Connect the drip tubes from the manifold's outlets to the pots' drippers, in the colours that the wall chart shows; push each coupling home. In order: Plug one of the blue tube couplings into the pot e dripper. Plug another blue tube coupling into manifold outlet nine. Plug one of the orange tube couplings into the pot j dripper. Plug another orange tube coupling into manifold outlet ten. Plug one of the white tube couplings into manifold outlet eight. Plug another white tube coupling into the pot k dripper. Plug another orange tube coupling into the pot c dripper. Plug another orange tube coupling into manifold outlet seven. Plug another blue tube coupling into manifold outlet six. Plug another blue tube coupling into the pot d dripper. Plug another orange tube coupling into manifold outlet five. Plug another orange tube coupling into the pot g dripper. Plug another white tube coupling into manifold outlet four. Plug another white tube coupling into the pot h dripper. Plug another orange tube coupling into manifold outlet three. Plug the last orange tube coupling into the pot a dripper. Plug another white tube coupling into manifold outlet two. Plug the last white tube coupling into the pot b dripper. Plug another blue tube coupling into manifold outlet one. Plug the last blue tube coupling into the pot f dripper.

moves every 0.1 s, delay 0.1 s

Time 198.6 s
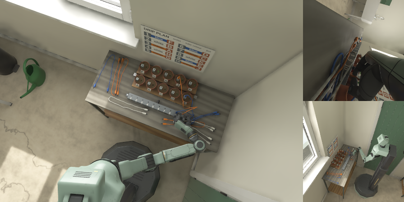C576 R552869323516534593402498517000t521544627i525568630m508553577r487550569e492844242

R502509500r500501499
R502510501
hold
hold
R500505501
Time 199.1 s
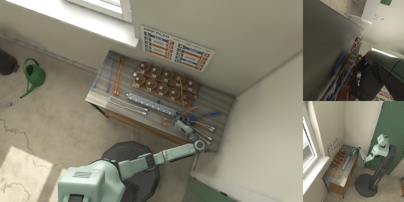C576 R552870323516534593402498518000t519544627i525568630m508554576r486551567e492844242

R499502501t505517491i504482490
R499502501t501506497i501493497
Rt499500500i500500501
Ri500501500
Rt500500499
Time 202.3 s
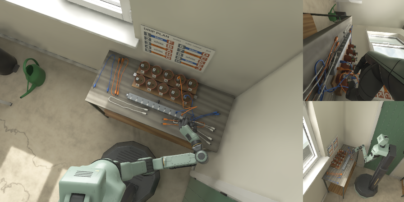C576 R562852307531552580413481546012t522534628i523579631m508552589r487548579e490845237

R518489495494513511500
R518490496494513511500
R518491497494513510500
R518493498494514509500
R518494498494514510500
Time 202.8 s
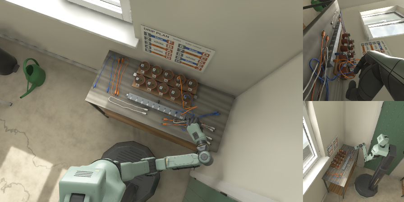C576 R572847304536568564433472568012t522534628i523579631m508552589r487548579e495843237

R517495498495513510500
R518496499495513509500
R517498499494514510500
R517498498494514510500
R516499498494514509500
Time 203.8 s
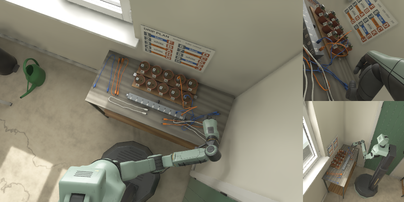C576 R591847301529592528489474596012t522534628i523579631m508552589r487548579e505837241

R515506499495513509500
R515507499495513509500
R515509499494514509500
R515510499494514509500
R514512499495514509500
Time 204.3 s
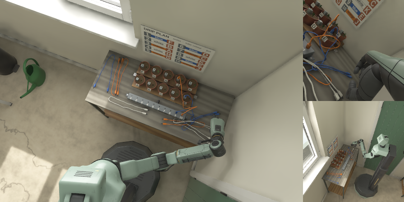C576 R600852299514598511522486597012t522534628i523579631m508552589r487548579e512832245

R513513499495514508500
R511513499495512507500
R510511499496510506500
R507509499497508505500
R504507499498505503500
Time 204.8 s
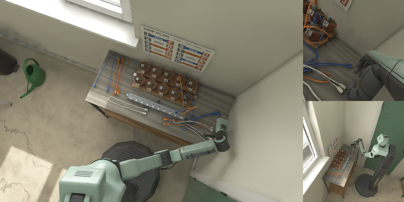C576 R605859298501600501543499590012t522534628i523579631m508552589r487548579e517828248

R502503499499503501500
hold
hold
hold
Rt500499501i500501502
Rt500492510i498510512
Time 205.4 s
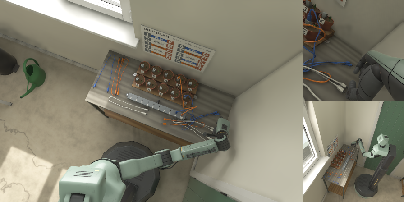C576 R606860298500600500546500589012t522534628i523579631m508552589r487548579e517827248

Rt500476519i496527519
Rt500465519i497537515
Rt498464509i499532505
Rt497477500
Rt498488497i501507498
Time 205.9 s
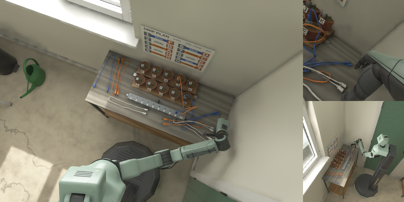C576 R606860298500600500546500589067t522499650i519619650m508552589r487548579e517827248

Ri500503499
hold
hold
hold
Rt499504501i500499500
Rt500510501i500496501
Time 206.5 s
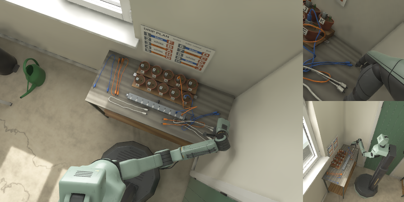C576 R606860298500600500546500589082t520487647i520624649m508552589r487548579e517827248

Rt500513501i500493501
Rt500513501i500493500
Rt500511500i500494499
Rt500511500
Rt500511500i500495499
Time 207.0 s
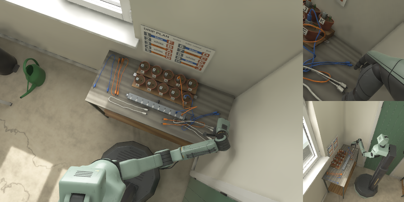C576 R606860298500600500546500589057t520505649i520610651m508552589r487548579e517827248

Rt500511500i500493500
Rt500511500i500490500
Rt500510500i500489500
Rt500509500i500489500
Rt500508500i500489500
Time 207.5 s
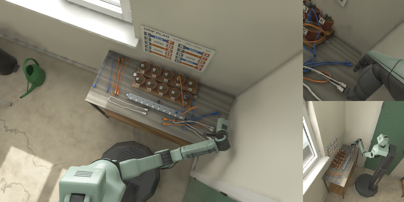C576 R606860298500600500546500589034t520521649i520597650m508552589r487548579e517827248

Rt500508500i500489500
Rt500509500i500489500
Rt500509500i501489500
Rt500502500i500494500
Rt500503500i501494500
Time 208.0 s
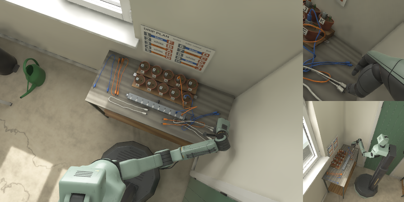C576 R606860298500600500546500589013t520534649i520581650m508552589r487548579e517827248

Rt500504499i500494499
Rt500499500i500498500
Rt499500500
Ri500501500
Rt500501500
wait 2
R500507500
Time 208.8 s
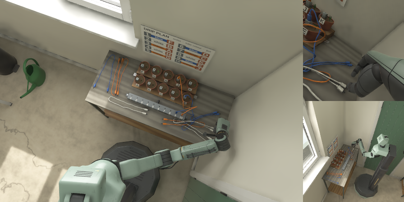C576 R606860298500600500546500589010t519535649i521576650m508552589r487548579e517827248

R500514500
R500521500
R500525499
R500522499
R500516500
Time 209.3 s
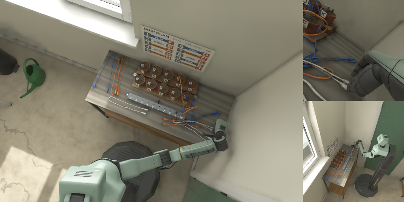C576 R606870298500600500545500589010t519535649i521576650m508552589r487548579e515829247

R499513500
R499511500
R500509500
R500511500t500499500i500499500
Ri500496500
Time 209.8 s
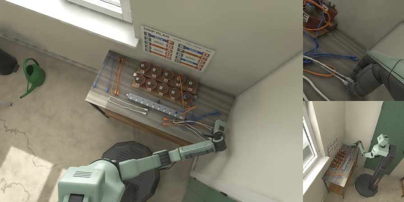C576 R606874298500600500546500589009t520536648i521576650m508552589r487548579e514829247

R499510501500499500500
Rt500498501i501496500
Rt500498501i501496500
Ri501496500
Ri500496500
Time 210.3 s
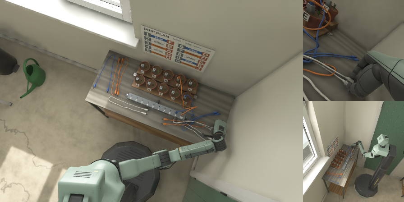C576 R606874298501600500545500589007t520535648i522571650m508552589r487548579e514829247

Ri500496500
Ri500496500
Ri500495500
hold
Rt500503500i500497499m500500499r500500499
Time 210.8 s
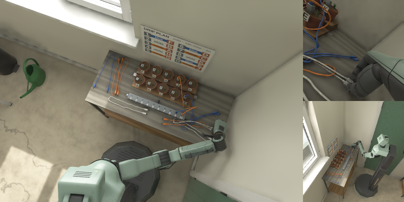C576 R606874298501600500545500589005t519535648i522565651m508552589r487548579e514829247

Rt501505499i501495497m500500496r500500497
Ri501496498r500500496
Rm500500496
Rm500500496r500500497
Rt500504500m500500496r500500497
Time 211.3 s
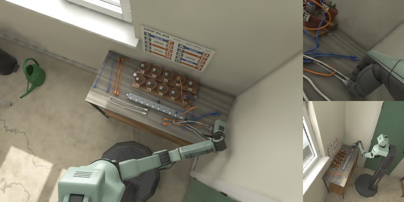C576 R606874298501600500545500589002t520536648i523563649m508552584r487548575e514829247

Rm500500496r500501497
Rr500501497
Rm500501498r500501498
Rr500501498
Rr500501499
hold
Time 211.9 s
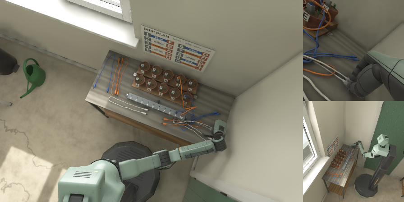C576 R606874298501600500545500589003t520536648i523563649m508553580r487550570e514829247

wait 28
R500505501
R500498501
R500488501t500505499i500496499
R499479500t500504499i500497499
R499473499t500504499i500496499m500500499r500501499
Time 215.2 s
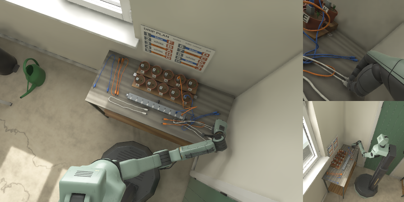C576 R606872298500600500545500589000t520539648i523560649m508553580r487550570e515829247

R499474500m500500498r500501498
R500479500t500499501i499504502m500499510r500498510
R501485500t500501502i499504502
R501492500t500502501
R500497500t500504500
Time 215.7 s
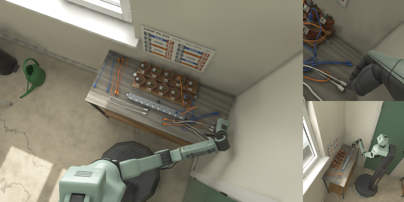C576 R606860298501600500545500589000t520541648i522562650m508552587r487548577e517828248

Rt500506500
hold
Rt500504500
Rt500502500
Rt500500499i500500499
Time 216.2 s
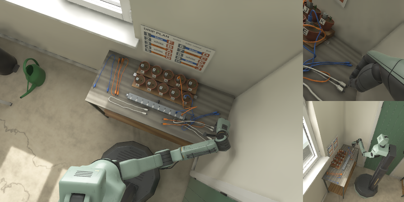C576 R606859298500600500545500589000t520547649i522563651m508552589r487548580e517827248

Rt500495500i499505501
Rt500491500i499511500
Rt500490500i499512500
Ri499509499
hold
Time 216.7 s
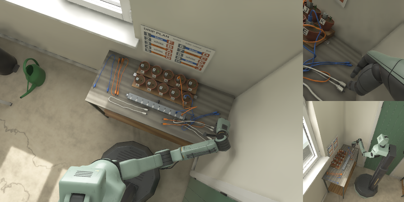C576 R606859298500600500545500589008t519537649i521575650m508552589r487548580e517827248

hold
hold
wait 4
R499505504
R498510508
R497516512
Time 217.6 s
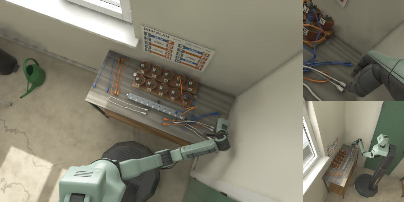C576 R606860298500600500545500589009t520536648i521576650m508552589r487548580e517827248

R496520514
R496521514
R497519512
R498515507
R499512502
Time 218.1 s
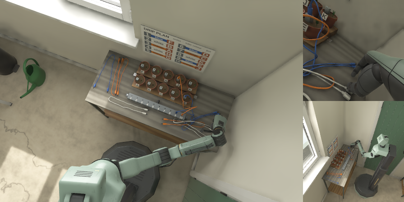C576 R604870305500600500545500589009t520536648i521576650m508552589r487548580e514829251

R499509500
R500506500
R502503499
R505503497
R508503495
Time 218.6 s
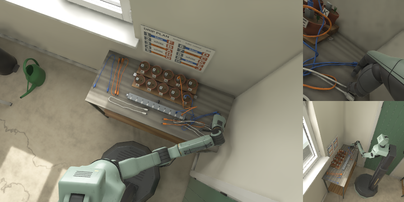C576 R604874306500600500545500589009t520537648i521576650m508552589r487548580e514829251

R511504493t498499501
R514504492t496498501
R515504492
R513502494t497498500
R510497495
